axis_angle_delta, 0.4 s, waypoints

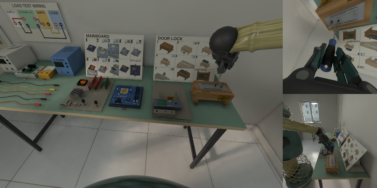R 735 -303 1050, 62 -49 -62, 60 80 -3, 32. Camera 132 13 1343, 73 12 -68, 16 -99 0

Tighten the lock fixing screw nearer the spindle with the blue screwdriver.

position: 0.2 0.1 -0.2; rotation: 0.11 0.02 -0.99 4.9; gripper: 0.0
